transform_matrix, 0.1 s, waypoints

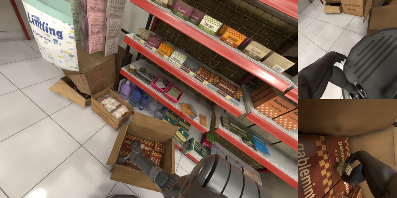R 340 -437 139, -29 -41 -87, 92 -38 -13, 32, tips 15 25 124, 23 73 125, 7 72 125, -10 43 56, -22 42 51. L 170 131 304, -35 -13 -93, -91 29 31, 96, tips 15 12 123, 21 -106 124, 4 -106 125, -13 -107 122, -28 -104 102. Base. Head -48 29. Camera 287 -68 1048, 30 -65 -70, -66 -67 34
right matrix: 0.275 0.917 -0.288 0.340 0.832 -0.378 -0.407 -0.437 -0.482 -0.128 -0.867 0.139; gripper: 0.032; thumb: 0.015 0.025 0.124; index: 0.023 0.073 0.125; middle: 0.007 0.072 0.125; ring: -0.010 0.043 0.056; little: -0.022 0.042 0.051
left matrix: -0.224 -0.908 -0.353 0.170 -0.950 0.285 -0.130 0.131 0.218 0.306 -0.927 0.304; gripper: 0.096; thumb: 0.015 0.012 0.123; index: 0.021 -0.106 0.124; middle: 0.004 -0.106 0.125; ring: -0.013 -0.107 0.122; little: -0.028 -0.104 0.102
base: 0.000 0.000 0.000
head: -0.839 0.498

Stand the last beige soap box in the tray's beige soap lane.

right matrix: 0.374 0.924 -0.073 0.335 0.881 -0.379 -0.284 -0.449 -0.290 0.042 -0.956 0.139; gripper: 0.045; thumb: 0.015 0.016 0.124; index: 0.023 0.078 0.125; middle: 0.006 0.076 0.125; ring: -0.010 0.041 0.061; little: -0.021 0.039 0.056
left matrix: -0.224 -0.908 -0.354 0.170 -0.950 0.285 -0.129 0.131 0.218 0.307 -0.926 0.304
base: -0.001 -0.001 0.000
head: -0.834 0.501
